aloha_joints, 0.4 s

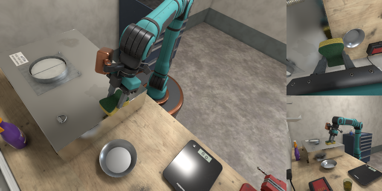R joints 24 -3 89 -8 73 22, 631 -285 1109, 26 -27 -93, 71 71 0, 45. Camera 973 -239 1583, -62 9 -78, -1 99 12
[0.417, -0.055, 1.558, -0.142, 1.278, 0.384, 0.41]

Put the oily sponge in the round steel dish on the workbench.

[0.413, -0.053, 1.550, -0.140, 1.282, 0.386, 0.38]
